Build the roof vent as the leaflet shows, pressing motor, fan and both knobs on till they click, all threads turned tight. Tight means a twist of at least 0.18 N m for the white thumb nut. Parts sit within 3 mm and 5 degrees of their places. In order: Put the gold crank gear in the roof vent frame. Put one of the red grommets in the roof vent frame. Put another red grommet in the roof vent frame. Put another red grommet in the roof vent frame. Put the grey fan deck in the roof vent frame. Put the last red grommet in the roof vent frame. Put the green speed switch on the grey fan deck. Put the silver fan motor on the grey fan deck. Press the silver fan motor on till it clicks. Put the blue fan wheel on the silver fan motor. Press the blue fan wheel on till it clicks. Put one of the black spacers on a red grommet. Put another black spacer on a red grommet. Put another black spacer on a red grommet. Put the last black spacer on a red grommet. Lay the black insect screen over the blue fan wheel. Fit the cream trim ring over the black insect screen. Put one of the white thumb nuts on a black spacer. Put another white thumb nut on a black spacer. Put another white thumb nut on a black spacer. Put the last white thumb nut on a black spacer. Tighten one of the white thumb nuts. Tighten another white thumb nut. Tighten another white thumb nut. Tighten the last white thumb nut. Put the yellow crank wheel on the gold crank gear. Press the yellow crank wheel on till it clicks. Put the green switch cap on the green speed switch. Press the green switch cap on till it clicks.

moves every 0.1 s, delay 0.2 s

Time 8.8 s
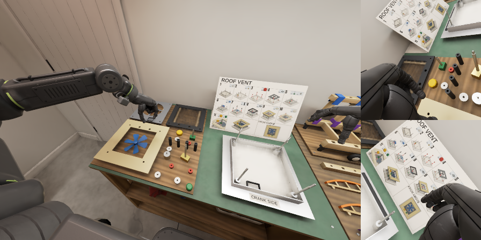C543 R623576318499600500486500599080t513490603i518589604m503590605r489590602l476588586e626542222 L469583341499599487417492445017t513484605i514445604m505463562r492466555l482467549e388538292

L538513482494535496500
L538513482494536497500
L538513482494536497500
L538514482493536497500
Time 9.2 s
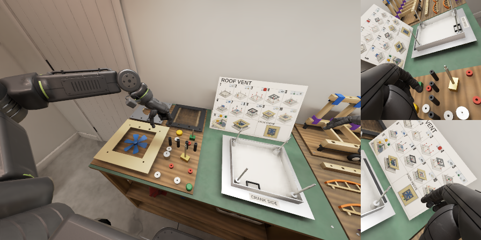C543 R634579313500600500481500598080t513490603i518589604m503590605r489590602l476588586e626545218 L482588335495598480401492486032t513491604i513430605m505463563r492466556l482467550e400536304

L538514481493536497500e548510532
L538517481493535497500e553512531
L537522482494534497500e552515527
L530537485495528497500e547523523
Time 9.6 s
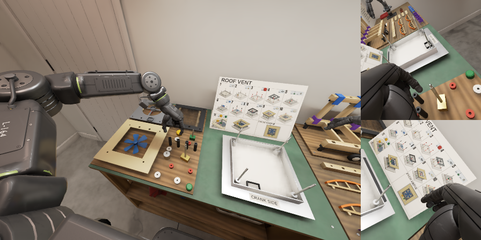C543 R634579313500600500482500598080t513490603i518589604m503590605r489590602l476588586e626545218 L492591331490597477402494520032t513492604i513429605m505463563r492466556l482467550e410538312

L522550488496521498500e539530518
L512552492498513498500e527529512
L505545496
R498498498 L501529498
